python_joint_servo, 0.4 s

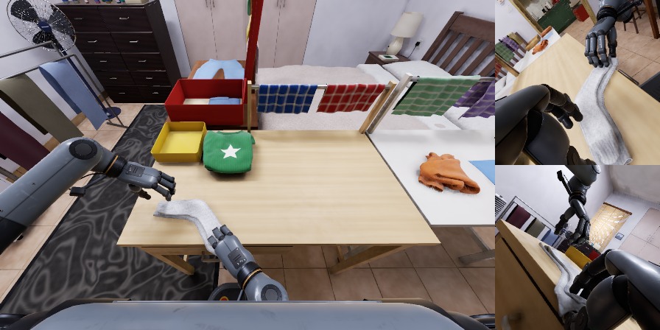R joints -15 35 -71 121 -73 -32 78, 275 90 788, 46 38 -80, 63 50 59, 25, tips 17 27 123, 25 67 124, 6 69 124, -14 68 121. L joints -5 68 3 121 106 -80 -63, 409 295 855, 0 -6 -100, -1 100 -6, 56, tips 17 -10 124, 27 -82 124, 6 -83 125, -16 -83 121. Torso joints 599. Base. Head 0 50. Camera 126 0 1350, 64 0 -77, 0 -100 0
right.servo_j([-0.268, 0.614, -1.237, 2.108, -1.283, -0.557, 1.362])
right.gripper.move(0.025)
right.move_thumb(0.017, 0.027, 0.123)
right.move_index(0.025, 0.067, 0.124)
right.move_middle(0.006, 0.069, 0.124)
right.move_ring(-0.014, 0.068, 0.121)
left.servo_j([-0.092, 1.186, 0.056, 2.109, 1.847, -1.403, -1.107])
left.gripper.move(0.056)
left.move_thumb(0.017, -0.010, 0.124)
left.move_index(0.027, -0.082, 0.124)
left.move_middle(0.006, -0.083, 0.125)
left.move_ring(-0.016, -0.083, 0.121)
torso.move(0.599)
base.move(0.000, 0.000, 0.000)
head.move(-0.001, 0.872)

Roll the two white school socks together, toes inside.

right.servo_j([-0.194, 0.542, -1.324, 2.234, -0.808, -0.839, 0.901])
right.gripper.move(0.014)
right.move_thumb(0.017, 0.029, 0.124)
right.move_index(0.025, 0.064, 0.125)
right.move_middle(0.006, 0.064, 0.125)
right.move_ring(-0.014, 0.064, 0.121)
left.servo_j([-0.093, 1.186, 0.057, 2.109, 1.848, -1.403, -1.107])
left.move_thumb(0.017, -0.011, 0.124)
